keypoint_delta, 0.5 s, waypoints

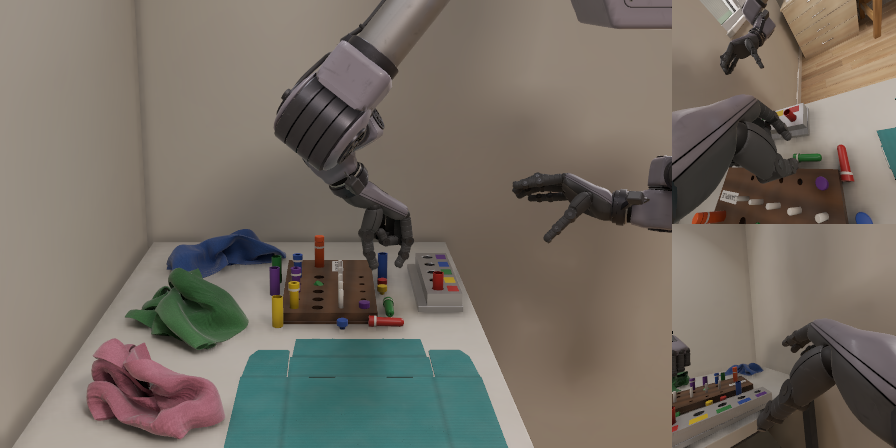R 361 401 1618, -89 44 -6, -36 -62 70, 96, tips 15 -12 123, 26 105 124, 5 106 125, -16 106 122, -40 102 103. L 82 440 1442, 0 100 0, -89 0 -46, 15, tips 15 -25 124, 22 -68 126, 5 -44 74, -11 -40 66, -27 -37 59. Base. Camera 533, 0 25 97, 100 0 0

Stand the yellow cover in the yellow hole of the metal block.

R500500500t500500500i500500500m500500500r500500500 L321509445494500507509500494t500500500i499500500m500500499r500500499l500500499
